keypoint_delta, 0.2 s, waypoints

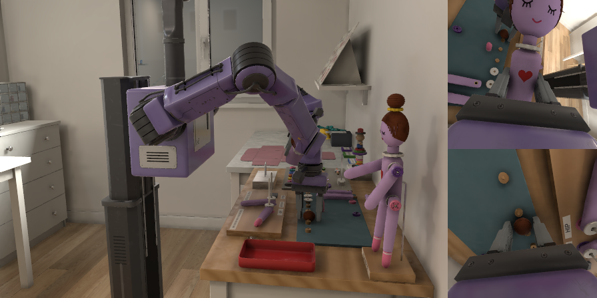R 236 412 1139, 0 100 0, -93 0 37, 44. L 232 278 1346, -37 64 -67, -92 -36 16, 51. Base. Camera 438, 0 19 98, 100 2 0

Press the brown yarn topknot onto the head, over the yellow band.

R500499499458500518541501485 L500500500508503499490495501 B500500500
